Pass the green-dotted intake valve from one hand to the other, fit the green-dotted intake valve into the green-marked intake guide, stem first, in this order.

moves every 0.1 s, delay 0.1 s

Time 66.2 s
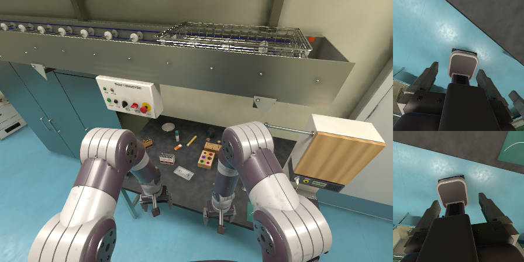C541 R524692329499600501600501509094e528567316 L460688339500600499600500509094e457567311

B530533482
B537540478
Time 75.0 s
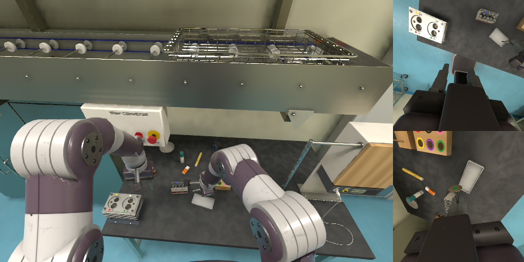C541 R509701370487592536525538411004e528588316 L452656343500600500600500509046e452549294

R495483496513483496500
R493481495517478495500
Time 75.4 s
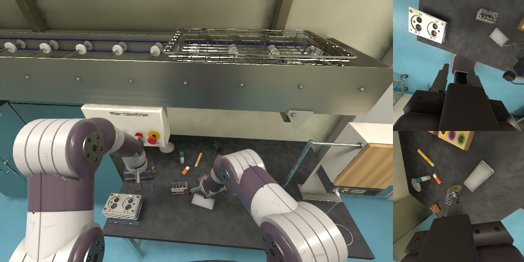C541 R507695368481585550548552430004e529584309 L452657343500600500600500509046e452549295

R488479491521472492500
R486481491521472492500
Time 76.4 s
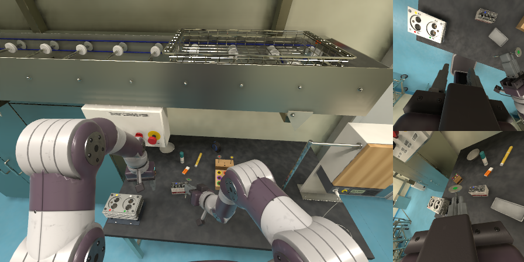C541 R490678358438543566578543545004e531586304 L454657343500600500600500509046e453549296

R472493480526478499500 L536500503
R472494480525481500500 L533499502500500500500
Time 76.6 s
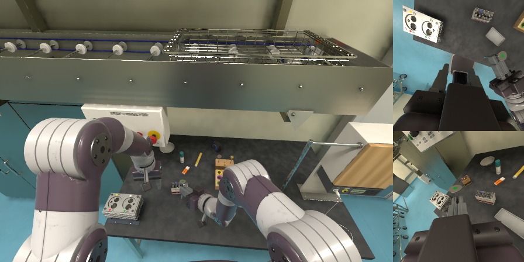C541 R484676354429533562570530565004e530589306 L460657344500600500600500509046e456549296

R474496481522485500500e488521508 L525499501
R478498484518488500500e489518507 L516499501e506500502
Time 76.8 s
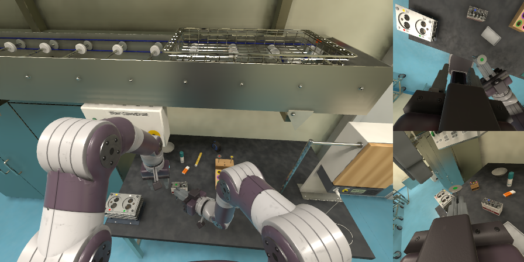C541 R478674350421523556560517578004e528593307 L467657345499600500600501509046e459550296

R484500489512492500500 L507499500
R492500494507496501500
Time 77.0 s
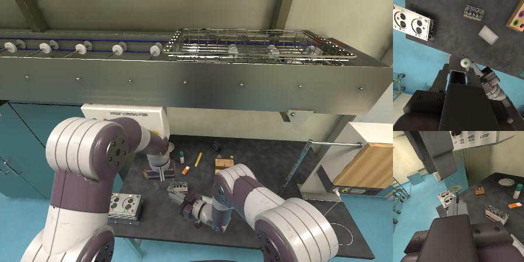C541 R473674347416515552553505585004e526597309 L471657345499600500600501509046e461550297

R496499496
R499499497501499500500
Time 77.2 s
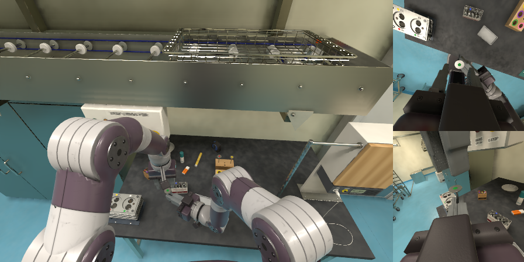C541 R471674346414512550551500586004e525599309 L472657345500600500600500509046e462550297

hold
hold
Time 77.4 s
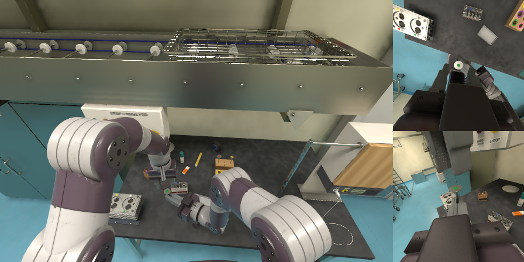C541 R471674346414512550550500587004e525599309 L472657345500600500600500509046e462550297

hold
hold
L500503498500500500491
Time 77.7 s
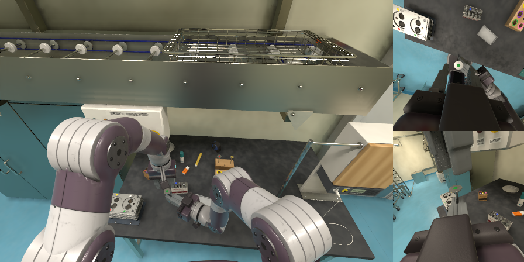C541 R471674346414512549550500587004e525599309 L471657345500600500600500509046e462550297

L501507498
L501511497
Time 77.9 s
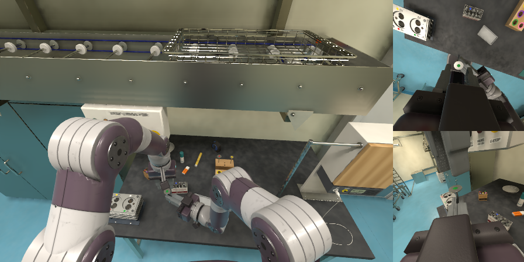C541 R471674346414512549550500587004e525599309 L471658345500600500600500509037e462551297

L501514497
L501515497
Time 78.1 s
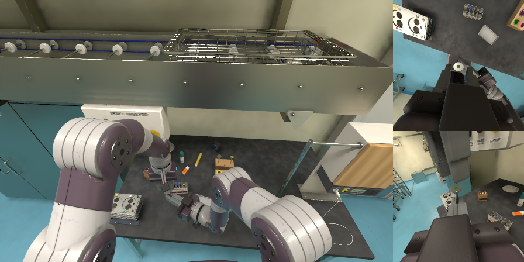C541 R471674346414512549550500587004e525599309 L472661345500600500600500509037e462552298

L500515497
L500511498501499500500
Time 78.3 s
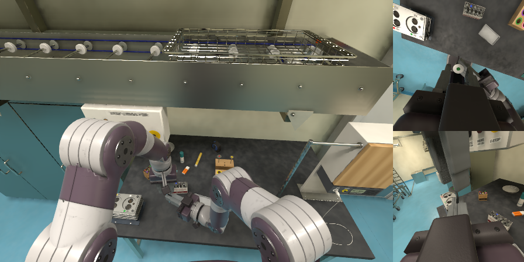C541 R471674346414512549550500587004e525599309 L472664344500600500600500509037e462553300

L500506499
hold
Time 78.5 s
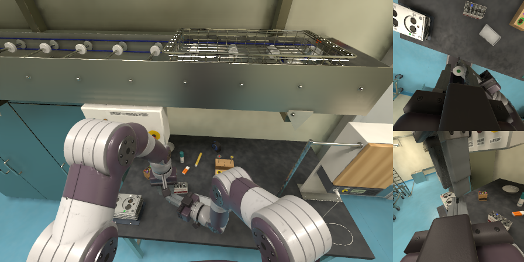C541 R471674346414512549550500587004e525599309 L472666344500600500600500510037e463554301

hold
L500499499500501500486
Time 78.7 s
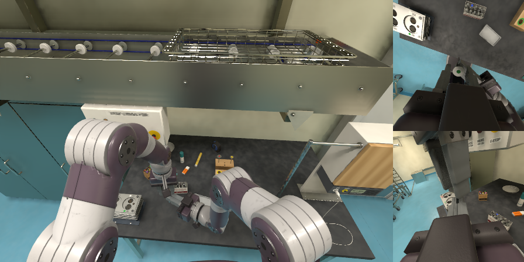C541 R471674346414512549550500587004e525599309 L472667344500600500600500510037e463555301

hold
hold
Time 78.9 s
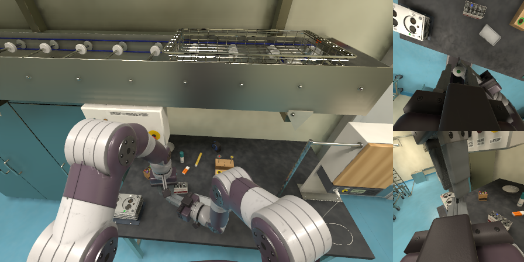C541 R471674346414512549550500587004e525599309 L472667344500600500600500509027e463555301

hold
hold
L500500499500500500494
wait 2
R500499499500500500518 L500499499
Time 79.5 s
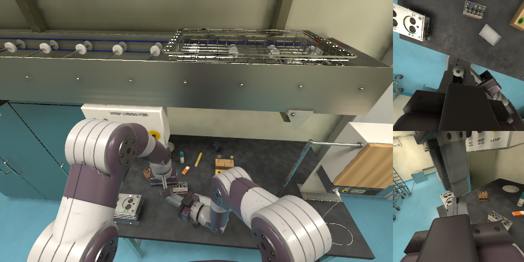C541 R471674346414512549550500587004e525599309 L472667344500600500600500509027e463555302

hold
hold
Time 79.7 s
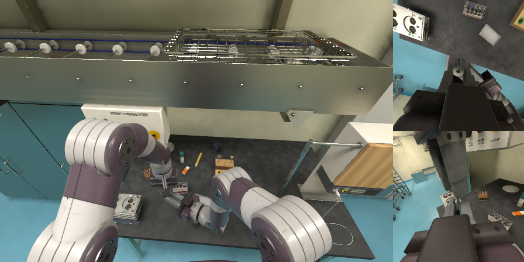C541 R471674346414512549550500587022e525599309 L472667344500600500600500509027e463555302

hold
R501499499500500500518
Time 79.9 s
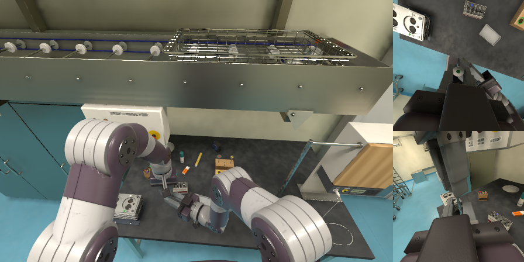C541 R471674346414512549550500587022e525599309 L472667344500600500600500509027e463555302

R507500496498501498500
R515500492497502495500 L499499499
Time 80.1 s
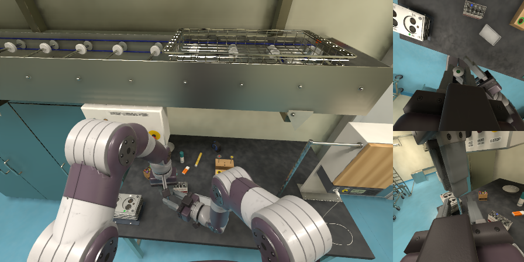C541 R471674346414512549550500587040e525599309 L472667344500600500600500509027e463555301

R524500489495503491500 L489499500
R530499489493505488500 L476499502
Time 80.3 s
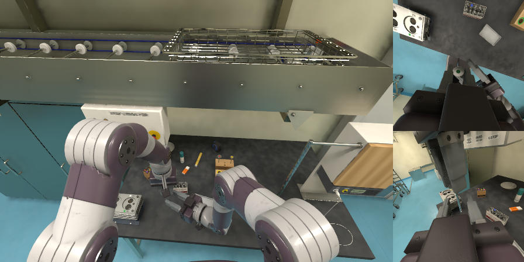C541 R475674344416518551551500586040e526597308 L471667344500600500600500509027e463555301

R534499491492506487500 L460500504
R535500493492507488500 L448501506
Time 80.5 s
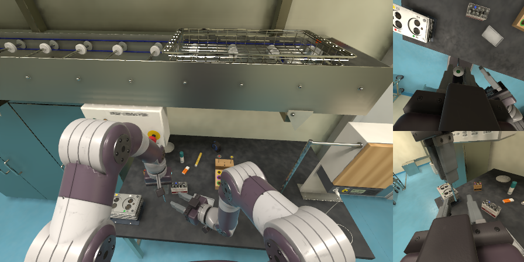C541 R482674342420528552555500584040e529591307 L465667345500600500600500509027e460555302

R534500497492508489500 L443502506
R533500499491508489500 L441504506
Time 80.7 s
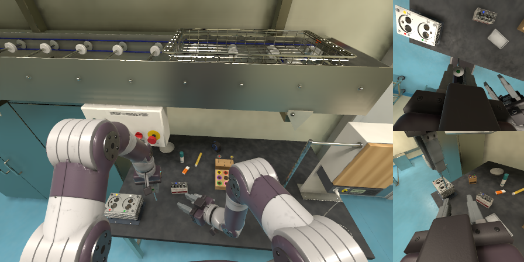C541 R489674341425538554559500581040e533585305 L454667347501600500600499509027e454555303

R530500501492508491500 L442507506
R524500501494507493500 L444511506
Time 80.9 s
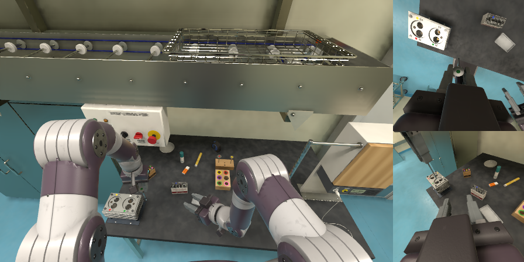C541 R496674341431547556563500577040e537580303 L442668348501600500600499509027e448556304

R516500501497505495500 L448517506500499502500
R509499502 L452524505
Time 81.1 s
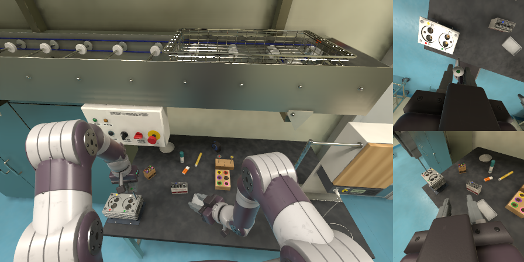C541 R500674341436551557567500574040e539577302 L431671349501600500600499509027e441559306

R504499501499501499500 L464530503
L477531502
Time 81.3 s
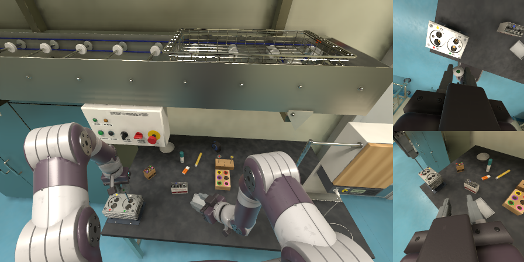C541 R502675341437553558568500574040e540576302 L421677350501600499600499510027e436563309

L488527501
L495520500
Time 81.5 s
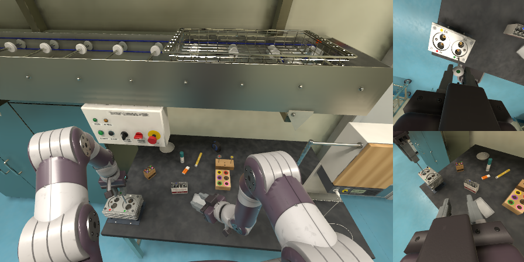C541 R502674341438553557568500573040e540575302 L418683351500600499600500510027e432568312

L499511499
L500504500
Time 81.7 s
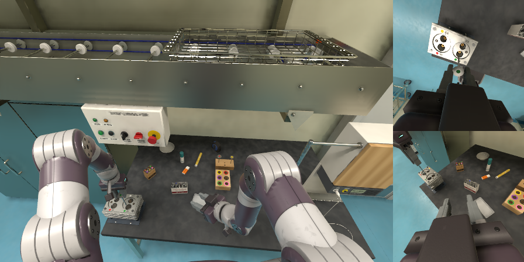C541 R502674341438553557568500573040e540575302 L417687351500600500600500510027e430572314

R500500499 L501501499
L501500499
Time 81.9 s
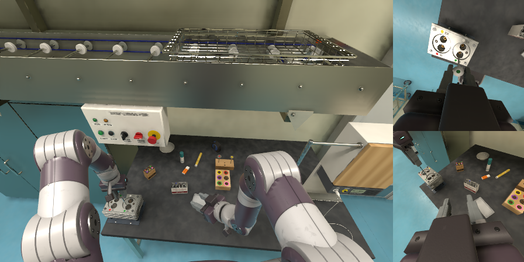C541 R502674341438553557568500573040e540575302 L416688351500600500600500510027e430573314

hold
hold
L501502499501500500500
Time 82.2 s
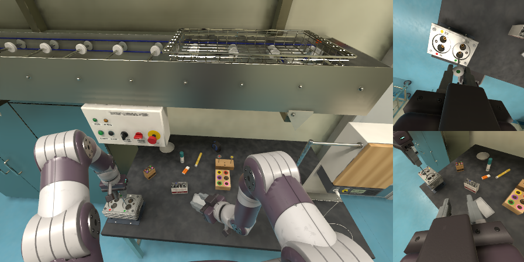C541 R502675341438553557568500573040e540576302 L417688351500600500600500510027e430573314

L502506499
L503511500501500501500
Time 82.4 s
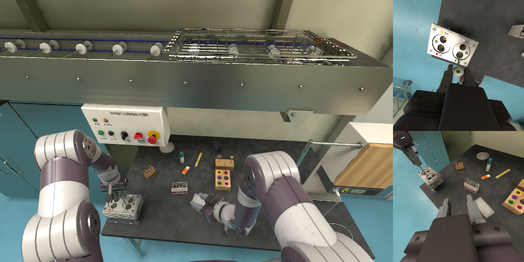C541 R502675341438553557568500573040e540576302 L417689351500600500600500510027e430573315

L503514501502500501500
L503515500
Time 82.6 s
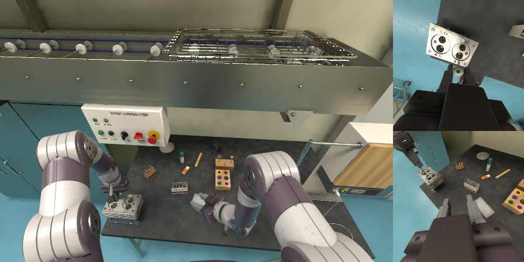C541 R502675341438553557568500573040e540576302 L417691351499600501600501510027e430574316

L502515499
L501513499
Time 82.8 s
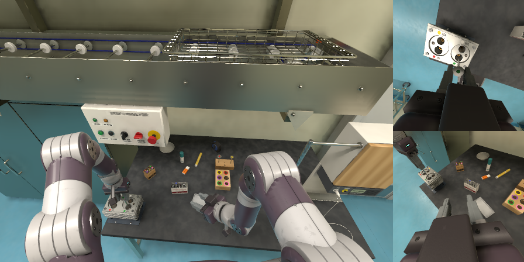C541 R502675341438553557568500573040e540576302 L418694351499600502600501510027e430577317

L500510499
L500506499
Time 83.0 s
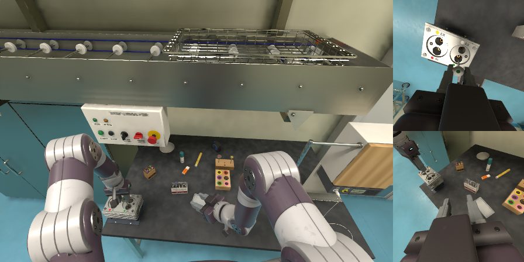C541 R502675341438553557568500573040e540576302 L418698351499600502600501510027e430579318

L500502499
hold
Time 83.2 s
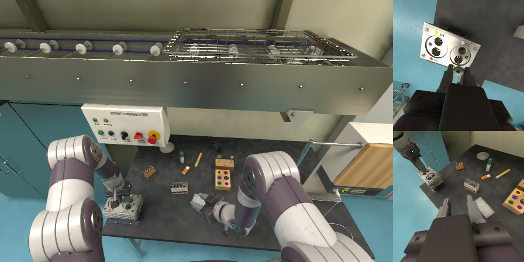C541 R502675341438553557568500573040e540576302 L418699351499600502600501510027e430580318

hold
hold
hold
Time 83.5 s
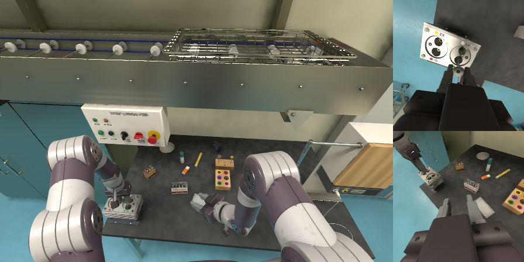C541 R502675341438553557568500573040e540576302 L418699351499600502600501510027e429581319

hold
L500500499
L500502499
L500503499
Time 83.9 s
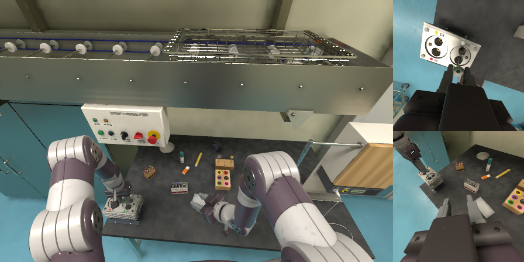C541 R502675341438553557568500573040e540576302 L418700351499600502600501510027e429581319

L500504499
L500505499
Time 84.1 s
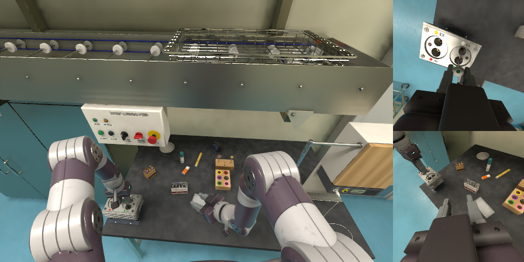C541 R502675341438553557568500573040e540576302 L417701351499600502600501510027e429581319

L501505499
L501504499
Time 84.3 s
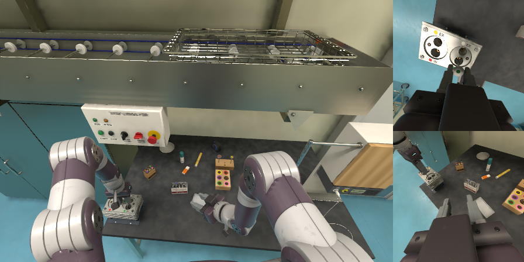C541 R502675341438553557568500573040e540576302 L417702351499600502600501510027e429583319

L501504499
L500504499
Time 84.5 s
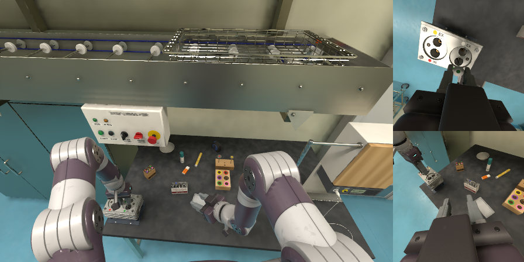C541 R502675341438553557568500573040e540576302 L418703351499600502600501510027e429583320

L500505499
L501505499
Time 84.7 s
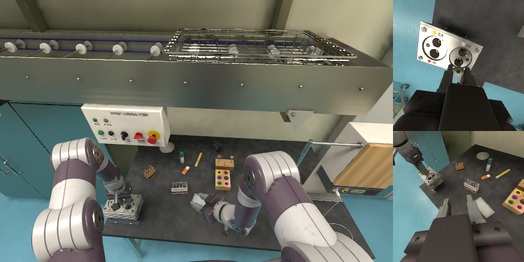C541 R502675341438553557568500573040e540576302 L417704351499600502600501510027e429584320

L501505499
L501505499
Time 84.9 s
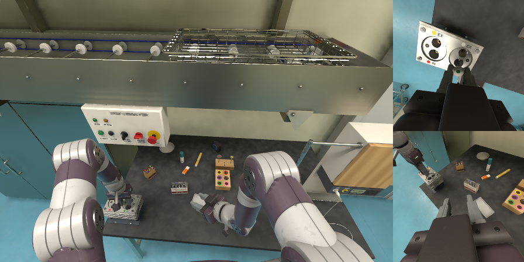C541 R502675341438553557568500573040e540576302 L417705351499600502600501510027e429585320

L500505498
L500505498
